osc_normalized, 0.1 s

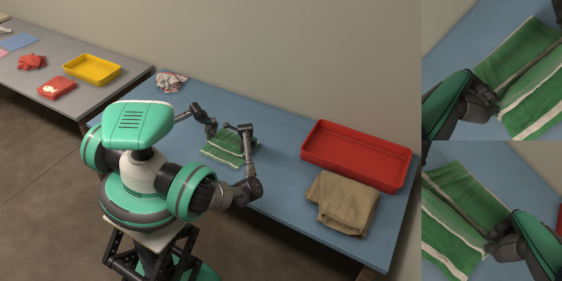R 604 -88 66, -20 4 -98, 97 14 -19, 0, tips 16 40 124, 22 54 127, 4 51 127, -13 47 122, -28 49 109. L 608 111 65, -19 -3 -98, -97 18 19, 0, tips 14 -37 125, 22 -52 126, 3 -50 127, -13 -46 121, -28 -48 109. Base. Camera -497 -650 1296, 60 41 -68, 55 -84 -3

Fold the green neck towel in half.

[0.017, 0.002, 0.014, 0.005, 0.025, 0.000, 1.00, 0.000, 0.000, 0.000, 0.000, 0.000, 0.000, 0.000, 0.000, 0.000, 0.000, 0.000, 0.000, 0.000, 0.000, 0.000, 0.012, 0.006, 0.019, 0.005, 0.024, 0.000, 1.00, 0.000, 0.000, 0.000, 0.000, 0.000, 0.000, 0.000, 0.000, 0.000, 0.000, 0.000, 0.000, 0.000, 0.000, 0.000, 0.000, 0.000, 0.000]
